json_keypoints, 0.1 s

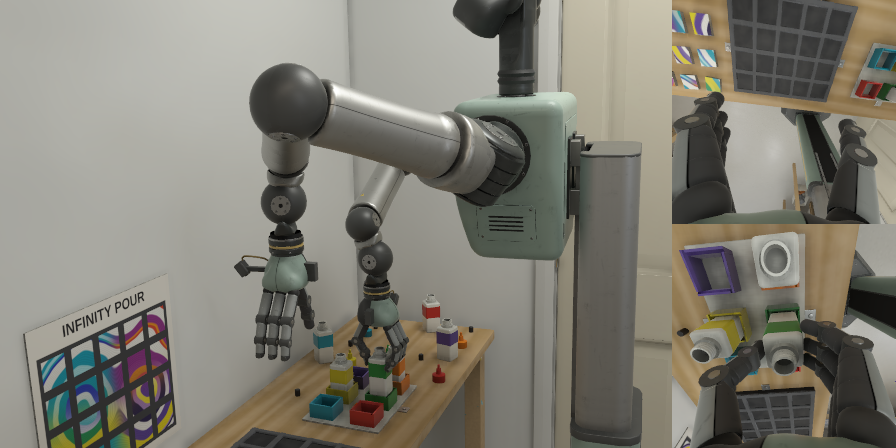R 367 -109 933, -1 0 -100, -100 6 1, 37, tips 0 -28 145, 23 27 147, 0 27 146, -23 27 146. L 392 275 1125, 0 0 -100, 0 -100 0, 126, tips 0 76 145, 23 -74 147, 0 -74 147, -23 -74 147. Base. Camera -159 1394 1575, 37 -91 -20, -93 -37 -4
{"right": {"points": [368.1, -108.9, 1052.6, 395.2, -111.0, 932.3, 337.9, -107.8, 933.0], "thumb": [0.0, -27.9, 144.8], "index": [23.0, 26.8, 146.7], "middle": [0.0, 27.2, 146.3], "ring": [-23.0, 26.9, 146.5]}, "left": {"points": [392.6, 275.2, 1244.9, 392.4, 202.2, 1124.9, 392.3, 348.3, 1124.9], "thumb": [0.0, 75.7, 144.9], "index": [23.0, -74.1, 146.5], "middle": [0.0, -74.1, 146.5], "ring": [-23.0, -74.1, 146.5]}, "base": [0.0, 0.0, 0.000]}

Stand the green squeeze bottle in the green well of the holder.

{"right": {"points": [367.8, -108.9, 1035.4, 387.5, -110.4, 915.2, 345.4, -108.0, 915.7], "thumb": [0.0, -17.2, 142.1], "index": [23.0, 20.9, 145.6], "middle": [0.0, 21.2, 144.8], "ring": [-23.0, 21.4, 145.1]}, "left": {"points": [392.5, 275.0, 1245.0, 392.2, 202.0, 1124.9, 392.1, 348.1, 1125.0]}, "base": [0.2, 0.1, 0.000]}
